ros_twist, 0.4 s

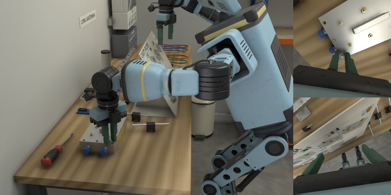R 379 52 1134, 0 0 -100, 0 -100 0, 110. L 332 633 935, 1 0 -100, -39 -92 0, 18. Base. Camera -149 1353 1468, 40 -82 -41, -90 -43 -1

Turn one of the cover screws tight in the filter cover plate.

right_twist: {linear: {x: 0.000, y: 0.000, z: 0.000}, angular: {x: 0.00, y: 0.00, z: 0.00}}
right_gripper: {position: 0.110}
left_twist: {linear: {x: 0.000, y: 0.000, z: 0.000}, angular: {x: 0.00, y: 0.00, z: 0.34}}
left_gripper: {position: 0.000}
cmd_vel: {linear: {x: 0.000, y: 0.000}, angular: {z: 0.000}}
